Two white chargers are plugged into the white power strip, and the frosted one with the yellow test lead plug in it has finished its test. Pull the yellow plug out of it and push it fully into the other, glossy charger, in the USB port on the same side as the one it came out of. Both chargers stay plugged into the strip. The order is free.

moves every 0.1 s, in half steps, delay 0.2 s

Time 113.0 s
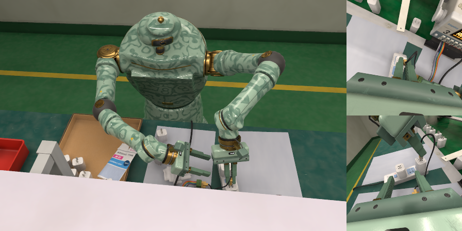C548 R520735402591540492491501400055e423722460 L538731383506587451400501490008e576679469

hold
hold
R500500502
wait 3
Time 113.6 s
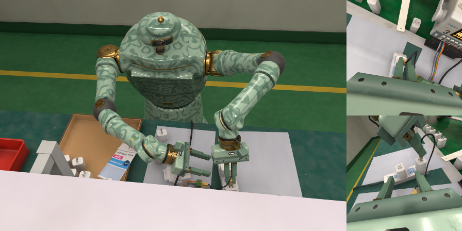C548 R520735402591540493491501400055e423722460 L538731383506587451400501490008e576679469

hold
L500500502
L500502502
L500504502
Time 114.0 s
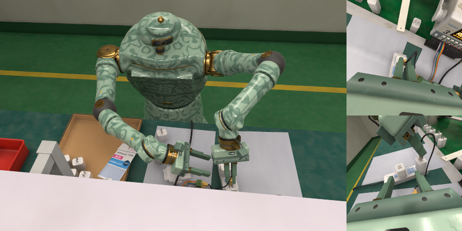C548 R520735402591540493491501400055e423722460 L538732383506587451400501490008e576679469

L500504502
L500504502
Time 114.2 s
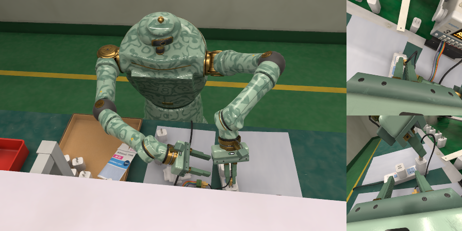C548 R520735402591540493491501400055e423722460 L538732383506587451400501490008e577679469

L500506502
L500508502
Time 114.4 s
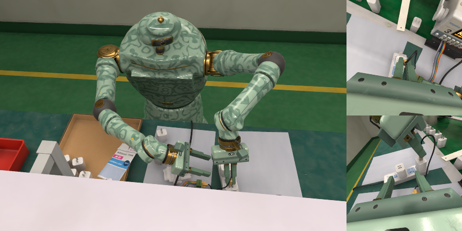C548 R520735402591540493491501400055e423722460 L538733383506587451401501490008e577679469

L500508502
L500512502
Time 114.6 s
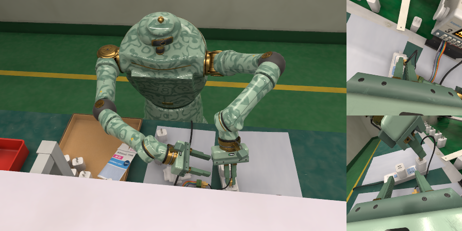C548 R520735402591540492491501400055e423722460 L538733383506587451400501490008e577679469

L500514502
L500518502
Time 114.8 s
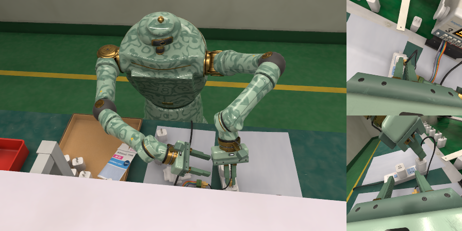C548 R520735402591540492491501400055e423722460 L538734383506587450400501490008e577680469

L502520502
L502524502
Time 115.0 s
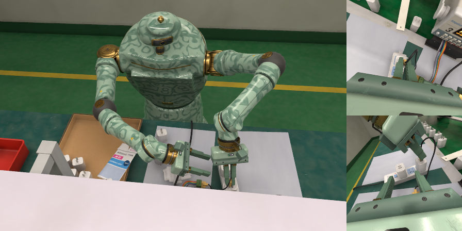C548 R520735402591540492491501400055e423722460 L538734383506586450400501490008e577680469

L502526500
L502524502
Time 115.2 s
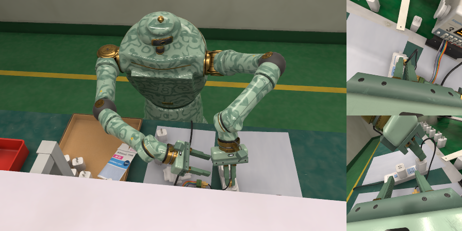C548 R520735402591540492491501400055e423722460 L538735383506586450400501490008e577680468

L502526500
hold
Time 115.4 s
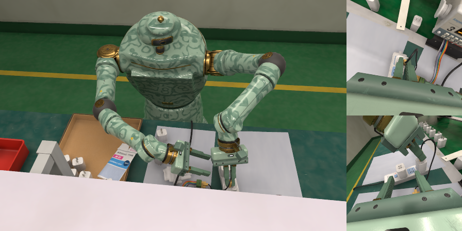C548 R520734403591540492491501400055e423722460 L538735383506586449400501490008e577680468

hold
L502516500
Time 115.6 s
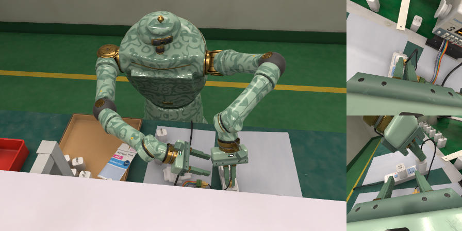C548 R520734403591540492491501400055e423722460 L538735383506586449400501490008e577680468

R502500498 L502508500
L500502500
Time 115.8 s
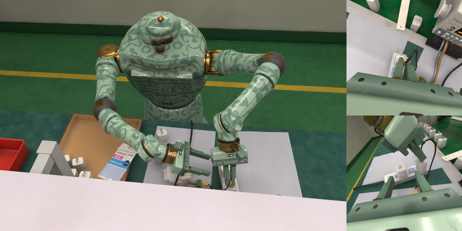C548 R520735402591540492491501400055e423722460 L538735383506586450400501490008e577680468

L500498500502500500526
hold
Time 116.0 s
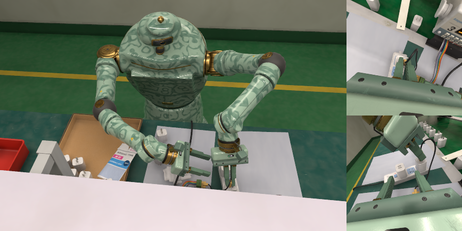C548 R520735402591540493491501400055e423722460 L538735383506587451400501490008e577680468

hold
hold
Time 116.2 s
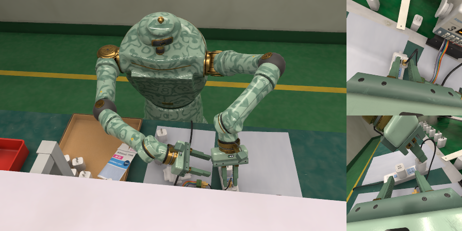C548 R520735402591540493491501400055e423722460 L538735383506587451400501490034e577680468

L500494504500500500503
L499474514
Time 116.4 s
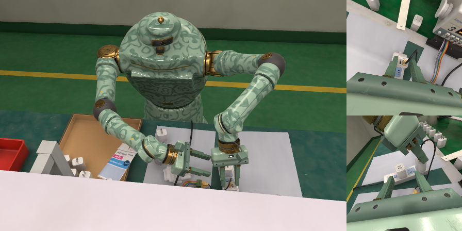C548 R520735402591540493491501400055e423722460 L538735383506587451400501490034e577680468

L498448526500500500515
L497424534
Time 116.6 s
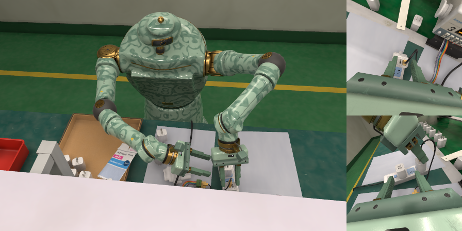C548 R520735402591540493491501400055e423722460 L538734384506587451400501490037e577679469

L495416539500500500508e505468532
L495418539e502470530
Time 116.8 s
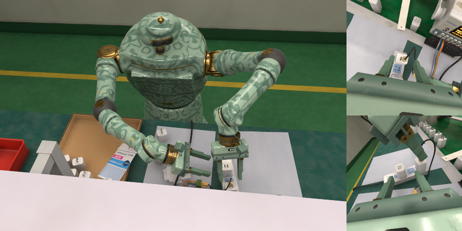C548 R520735402591540493491501400055e423722460 L538726387506587451400501490052e577675472

L497430532e498474524
L497456518
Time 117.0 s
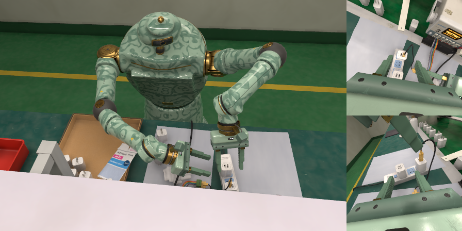C548 R520735402591540493491501400055e423722460 L537717391505587451400501490060e578672476

hold
L500498502
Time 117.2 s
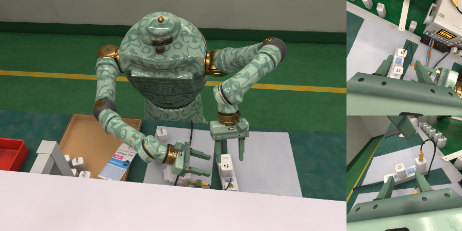C548 R520735402591540493491501400055e423722460 L537712393505587451400501490060e578670478

hold
hold
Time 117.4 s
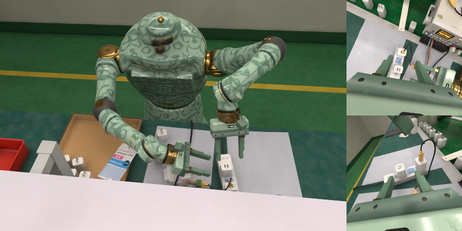C548 R520735402591540493491501400055e423722460 L537712393505587451400501490060e578670478

hold
hold
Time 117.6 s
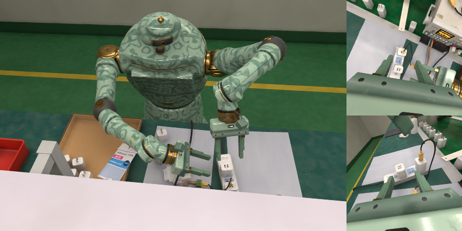C548 R520735402591540493491501400055e423722460 L537712394506587451400501490060e578670478

hold
hold
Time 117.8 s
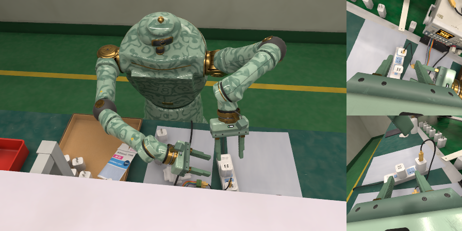C548 R520735402591540493491501400055e423722460 L537712394506587451400501490060e578670478

hold
hold
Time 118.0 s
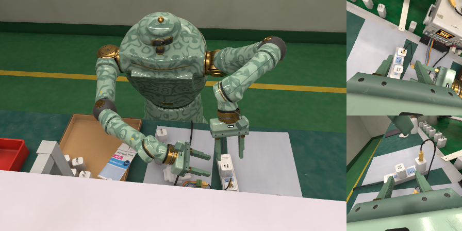C548 R520735402591540492491501400055e423722460 L537712394506587451400501490060e578670478

hold
hold
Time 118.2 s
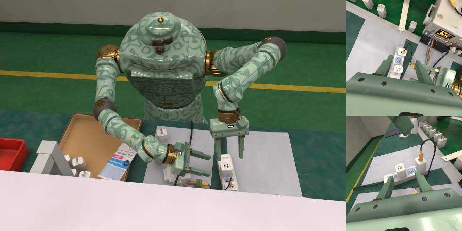C548 R520735402591540492491501400055e423722460 L537712394506587451400501490060e578670478

hold
hold
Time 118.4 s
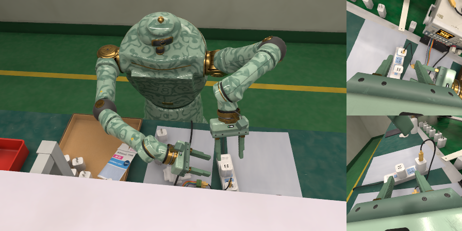C548 R520735402591540492491501400055e423722460 L537712394506587451400501490060e578670478

done
